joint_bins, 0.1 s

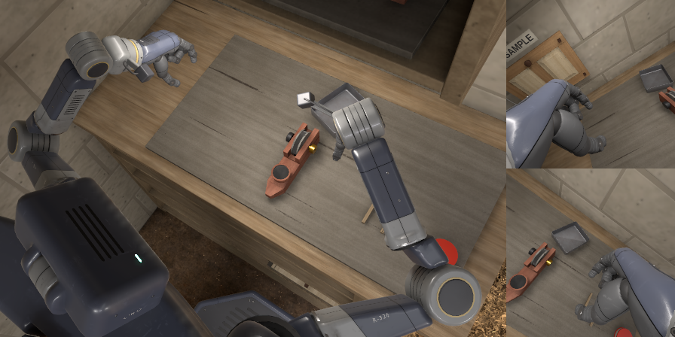R joints 31 87 -62 89 72 -95 50, 524 -90 271, -23 14 -96, 97 10 -21, 33, tips 15 13 124, 16 78 125, 6 44 74, -10 40 66, -21 39 60. L joints 70 80 -49 109 75 -87 30, 485 292 330, 17 -15 -97, -98 4 -18, 33, tips 15 -13 124, 15 -78 125, 6 -44 74, -10 -40 66, -21 -39 60. Torso joints 576. Base. Camera 96 -312 1165, 28 35 -89, 56 -82 -14

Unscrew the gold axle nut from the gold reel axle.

126 122 126 122 128 132 130 74 128 125 128 128 126 128 128 128 128 128 128 128 128 128 128 130 111 119 135 116 141 126 73 128 131 128 128 130 128 128 128 128 128 128 128 128 128 128 128 128 128 128
